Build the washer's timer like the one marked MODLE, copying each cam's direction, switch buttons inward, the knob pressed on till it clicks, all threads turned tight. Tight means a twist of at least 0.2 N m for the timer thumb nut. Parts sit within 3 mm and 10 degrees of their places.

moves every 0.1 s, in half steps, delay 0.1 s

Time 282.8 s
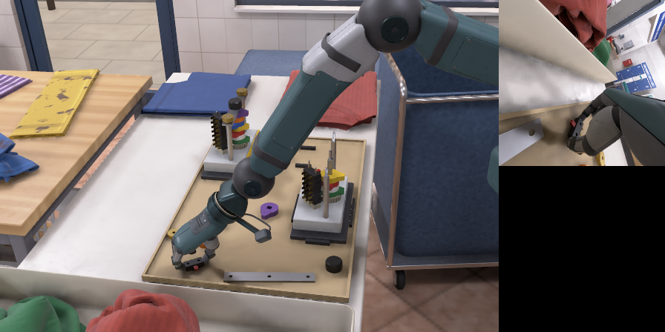C531 R463698484489595530405499468020t514522624i515570625m506544570e550579477

R498500510451564492500
R499502509452566499500
R500502511452566505500
R502502510455566511500
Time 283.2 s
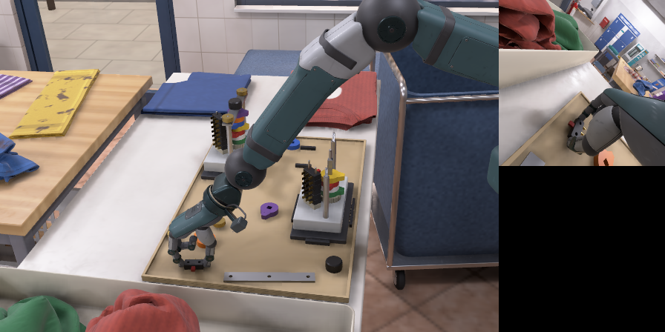C531 R463698485499600498401500513020t514521624i515570625m506544569e550580479

R506504508452564516500
R508504508453562522500
R509506507457554527500
R509508505460546530500
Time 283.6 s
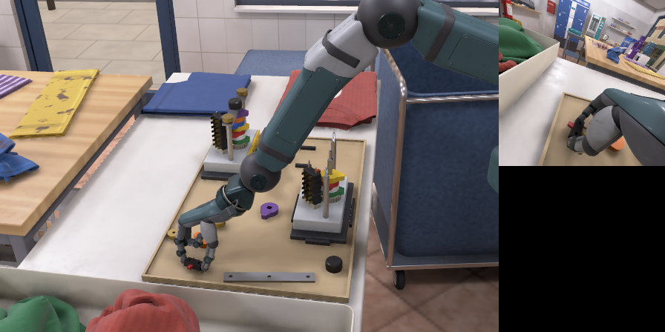C531 R463698485479593469417500555020t514521624i515570625m506544569e550579482

R506508504471532523500
R503506501484518513500
R500504500494508507500
R500504500
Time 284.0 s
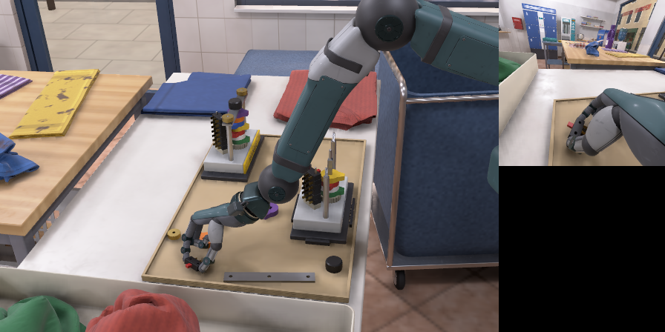C531 R463698485460582460429501571020t515521625i515570625m506544569e550580482

hold
R500504500500500500500
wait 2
Rt500503500i500497500m500500499
Rt501500500i500499500m501500500
Rt500498500i500502500m500500501
